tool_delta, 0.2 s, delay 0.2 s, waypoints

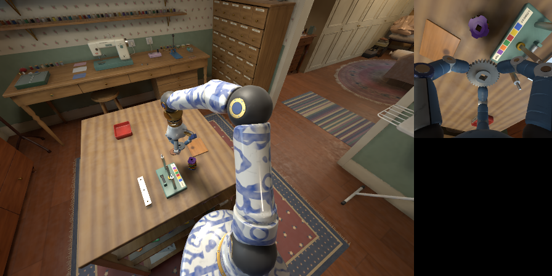R -130 568 494, 0 100 0, -87 1 -48, 48, tips 0 -32 134, 28 16 133, -28 16 133. Base. Camera 720, 0 72 70, 100 0 0

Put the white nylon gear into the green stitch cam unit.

R540564499500500506486t500503500i496497498m504497498 B500500500
